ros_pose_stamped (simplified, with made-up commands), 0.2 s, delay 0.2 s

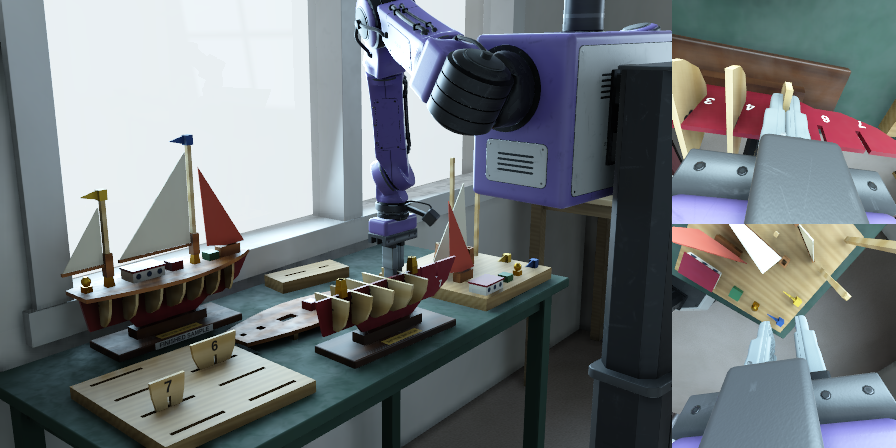R 524 -368 281, 0 0 -100, 81 -58 0, 24. L 429 37 116, 0 0 -100, 5 -100 0, 5. Base. Camera -639 1109 598, 74 -63 -24, -66 -75 -2
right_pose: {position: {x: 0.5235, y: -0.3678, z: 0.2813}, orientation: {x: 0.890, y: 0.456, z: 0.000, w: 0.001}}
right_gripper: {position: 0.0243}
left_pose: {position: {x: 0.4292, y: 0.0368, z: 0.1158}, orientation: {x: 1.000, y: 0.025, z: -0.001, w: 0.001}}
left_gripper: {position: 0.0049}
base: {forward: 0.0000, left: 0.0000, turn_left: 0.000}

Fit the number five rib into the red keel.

right_pose: {position: {x: 0.5237, y: -0.3675, z: 0.2814}, orientation: {x: 0.890, y: 0.456, z: 0.000, w: 0.000}}
left_pose: {position: {x: 0.4292, y: 0.0367, z: 0.1149}, orientation: {x: 1.000, y: 0.025, z: -0.001, w: 0.001}}
left_gripper: {position: 0.0159}
base: {forward: -0.0001, left: 0.0000, turn_left: 0.000}
